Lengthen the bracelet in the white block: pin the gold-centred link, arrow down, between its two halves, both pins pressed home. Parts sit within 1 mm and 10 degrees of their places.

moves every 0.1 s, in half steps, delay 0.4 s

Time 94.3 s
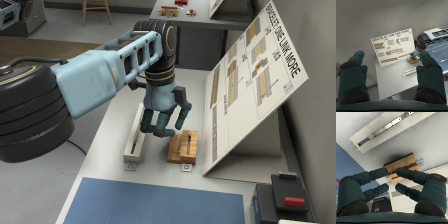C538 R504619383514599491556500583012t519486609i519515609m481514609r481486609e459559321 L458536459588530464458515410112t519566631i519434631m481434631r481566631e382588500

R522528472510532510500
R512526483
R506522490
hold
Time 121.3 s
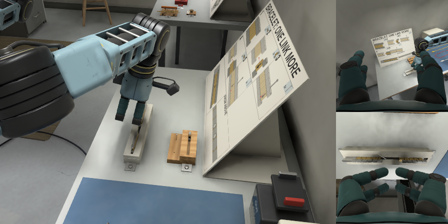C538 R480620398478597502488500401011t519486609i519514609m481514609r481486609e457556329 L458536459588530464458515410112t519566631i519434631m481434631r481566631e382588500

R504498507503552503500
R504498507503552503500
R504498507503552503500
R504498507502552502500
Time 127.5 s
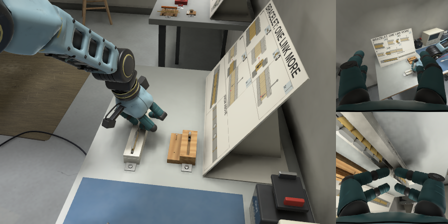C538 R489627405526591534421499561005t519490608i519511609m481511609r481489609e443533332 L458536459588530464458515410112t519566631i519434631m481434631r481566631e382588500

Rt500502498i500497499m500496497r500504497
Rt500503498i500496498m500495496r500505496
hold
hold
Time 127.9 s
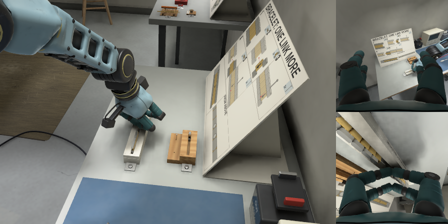C538 R489628405525591534421499562000t519494609i519507608m481506609r481494609e443533332 L458536459588530464458515410112t519566631i519434631m481434631r481566631e381588500

Re507506494
Re523520476
Re541536456
Re555554442
Re559570435
R500502498500500498500e561586433
Re559602435
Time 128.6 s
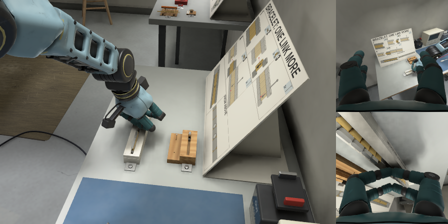C538 R489628405525591533421499561000t519495609i519506607m481506609r481494609e444534331 L457536459588530464458515410112t519566631i519434631m481434631r481566631e381588500

R502500498e554616438
Re544618449
R503496495
R503494495
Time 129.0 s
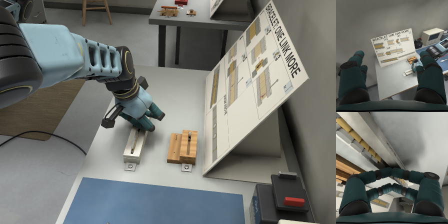C538 R489628405525591533421500561000t519494609i519506607m481506609r481494609e452543322 L458536459588530464458515410112t519566631i519434631m481434631r481566631e382588500

R503492497
R500490498502504500500t500503498
R499492496502518500500
R498494492502532500500
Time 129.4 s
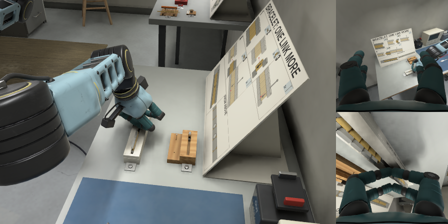C538 R489628405525591533421500561000t519494609i519506608m481506609r481494609e460559314 L458536459588530464458515410112t519566631i519434631m481434631r481566631e382588500

R498496490500542500500
R498498490500546500500
R498498490500548500500t500502498i500498499m500497498r500503498
R498498492500550498500t500501498i500499499m500498498r500502498
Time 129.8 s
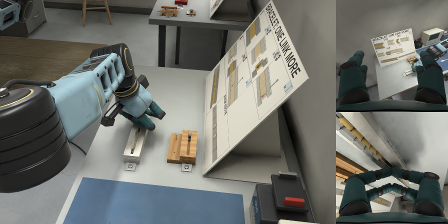C538 R489627405527591532424500565000t519494609i519506608m481506609r481494609e460560313 L458536459588530464458515410112t519566631i519434631m481434631r481566631e382588500

R496498491500550498500t500501499
R496498491500550500500i500499499
R493500495500548500500e502516528
R491500498500548500500t500501499e521604518
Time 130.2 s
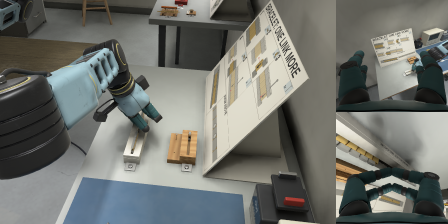C538 R489626403534591525442499581000t519494609i519506608m481506609r481494609e459558315 L458536459588530464458515410112t519566631i519434631m481434631r481566631e382588500

R493500497500548498500m500498499r500502499e522688515 Le500500500
R498498492500552498500e507726529
R503500487502556498500e482714545
R502504483500554500500r500501498e465670555
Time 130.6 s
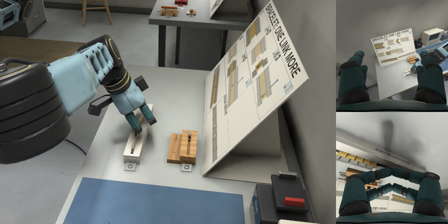C538 R489626402539591515465500594000t519494609i519507608m481506609r481494609e459557319 L458536459588530464458515410112t519566631i519434631m481434631r481566631e382588500

R499508486500540500500m500499498e467612544
R497508488e478562528
R498508492
Rr500502499
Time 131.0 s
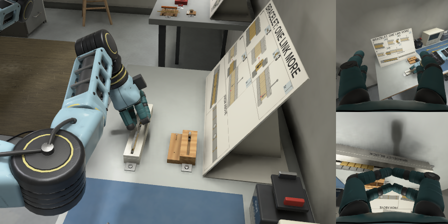C538 R488626402542591505489499599000t519494609i519507608m481506609r481494609e461585323 L458536459588530464458515410112t519566631i519434631m481434631r481566631e382588500

hold
Rm500498499
hold
Ri500499499
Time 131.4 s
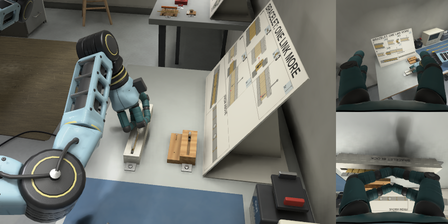C538 R488627401542591499503500600000t519494609i519507608m481507608r481493608e457599328 L458536459588530464458515410112t519566631i519434631m481434631r481566631e382588500

R498500498
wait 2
Rt500498500i500502500m500501500r500499500
Rt500494500i500506501m500506501r500494501
Rt500491500i500508501m500509501r500491501
hold
Rt500494501m500504500
Rr500498500
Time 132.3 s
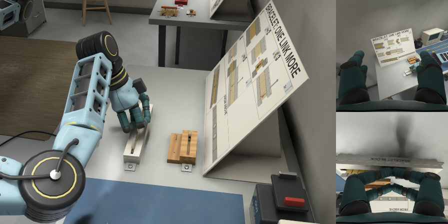C538 R488627401542591499503500600000t519493609i519508608m481507608r481493608e457600328 L458536459588530464458515410112t519566631i519434631m481434631r481566631e382588500

Ri500501501
Rt500499500r500501499
Rt500502499i500497499m500497498r500504498
Ri500497498m500496498
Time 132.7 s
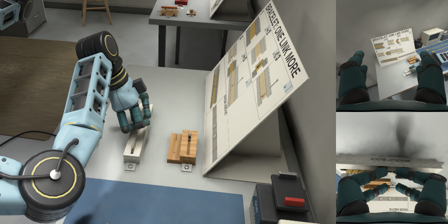C538 R488627401542591499503500600014t519485609i519514609m481515609r481485609e457600328 L458536459588530464458515410112t519566631i519434631m481434631r481566631e382588500

hold
Rt500502500i500497499r500502499
R498496498t500500501i500502501m500502501r500498501
R500484498i500502502m500503502
R502474498500498502500
R506468501500490508500
R509472504500480516500
